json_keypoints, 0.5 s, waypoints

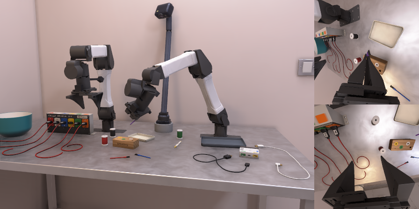R 273 -285 168, -8 3 -100, 2 100 3, 75. L 244 -77 117, -32 -56 -76, 22 74 -63, 3. Camera 1305 247 342, -97 -21 -15, -21 98 0
{"right": {"points": [282.4, -289.0, 287.6, 272.0, -332.5, 166.6, 273.9, -237.5, 169.6]}, "left": {"points": [283.2, -10.4, 208.7, 246.8, -69.0, 109.8, 241.8, -85.8, 124.3]}}

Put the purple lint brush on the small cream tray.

{"left": {"points": [246.5, -4.1, 206.2, 219.9, -68.9, 108.2, 205.5, -76.9, 119.5]}}
